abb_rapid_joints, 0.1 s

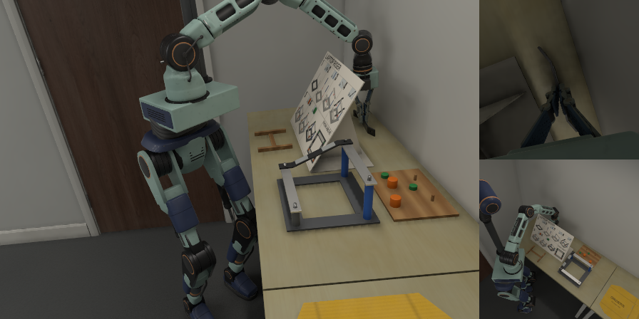R joints -72 61 -27 76 -142 -47 -102, 362 529 31, -1 11 -99, 71 70 7, 3. Torso joints 383. Base. Camera 1054 -613 566, -70 55 -46, 66 75 -11
MoveAbsJ [-72.4,60.6,-27.2,76.1,-141.8,-47.3,-101.9], vmax, fine, tool0;
g_MoveTo 3.5;
Set_torso [383.2];
Set_base [0.0,0.0,0.0];

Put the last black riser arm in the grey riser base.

MoveAbsJ [-72.8,58.6,-27.9,76.8,-142.4,-48.6,-101.6], vmax, fine, tool0;
g_MoveTo 0.2;
Set_base [-0.1,0.0,0.0];
